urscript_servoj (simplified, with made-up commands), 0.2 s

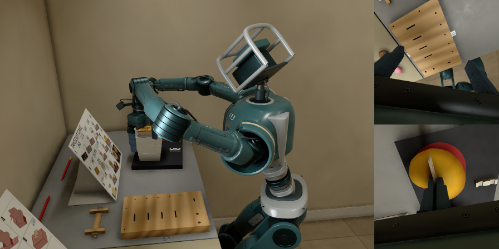R joints 97 34 -112 34 -72 85 -109, 617 -410 116, 1 0 -100, -95 -30 -1, 3. L joints 132 42 -111 103 -58 92 38, 418 187 289, 0 -1 -100, -30 -95 1, 110. Torso joints 340. Base. Camera -46 1266 836, 25 -89 -38, -96 -26 -2
right: servoj([1.6974, 0.5852, -1.9466, 0.5956, -1.2540, 1.4850, -1.9017])
right: rq_move(249)
left: servoj([2.3111, 0.7397, -1.9409, 1.7913, -1.0177, 1.6123, 0.6568])
left: rq_move(0)
set_torso([0.340])
set_base([0.000, 0.000, 0.0000])

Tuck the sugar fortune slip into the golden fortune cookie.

right: rq_move(219)
